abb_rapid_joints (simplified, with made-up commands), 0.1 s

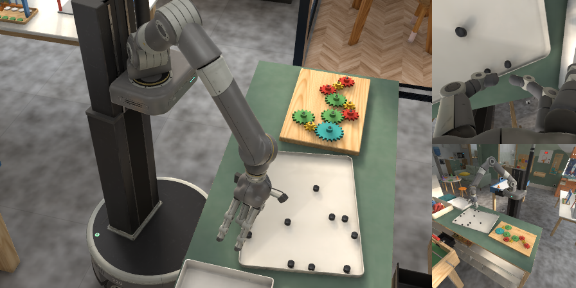R joints 40 44 18 101 -35 46 76, 558 -257 76, -1 -3 -100, -12 -99 3, 19, tips 0 -22 158, 30 124 157, 0 20 160, -30 125 157. Torso joints 794. Base. Camera 950 -1252 1350, -34 66 -67, 89 46 0
MoveAbsJ [40.5,43.5,18.4,100.6,-35.1,45.7,76.5], v10, fine, tool0;
g_MoveTo 18.7;
Set_thumb [0.0,-22.2,158.0];
Set_index [30.3,124.2,157.1];
Set_middle [0.0,19.8,160.2];
Set_ring [-30.3,124.7,156.9];
Set_torso [794.1];
Set_base [0.0,0.0,0.0];

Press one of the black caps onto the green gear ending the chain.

MoveAbsJ [40.7,46.0,17.5,99.5,-35.7,43.9,77.4], v200, fine, tool0;
g_MoveTo 19.1;
Set_thumb [0.0,-22.5,158.3];
Set_index [30.3,124.5,156.9];
Set_middle [0.0,20.1,160.4];
Set_ring [-30.3,124.8,156.8];
Set_base [0.1,0.0,0.0];
